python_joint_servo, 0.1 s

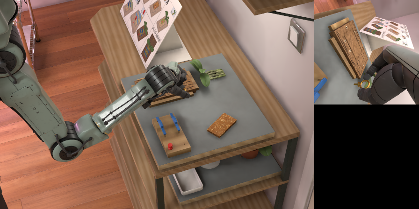R joints 16 9 111 35 -83 -92, 634 -41 122, 56 -21 -80, 34 94 -1, 11, tips 19 35 149, 21 77 150, 8 52 81, -14 49 72. Torso joints 744. Base. Camera -203 -1039 1372, 41 57 -71, 79 -62 -4
arm.servo_j([0.280, 0.153, 1.939, 0.607, -1.445, -1.600])
arm.gripper.move(0.011)
arm.move_thumb(0.019, 0.035, 0.149)
arm.move_index(0.021, 0.077, 0.150)
arm.move_middle(0.008, 0.052, 0.081)
arm.move_ring(-0.014, 0.049, 0.072)
torso.move(0.744)
base.move(0.000, 0.000, 0.000)

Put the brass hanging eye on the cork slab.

arm.servo_j([0.166, 0.205, 1.846, 0.550, -1.349, -1.543])
arm.gripper.move(0.000)
arm.move_thumb(0.020, 0.041, 0.147)
arm.move_index(0.021, 0.072, 0.149)
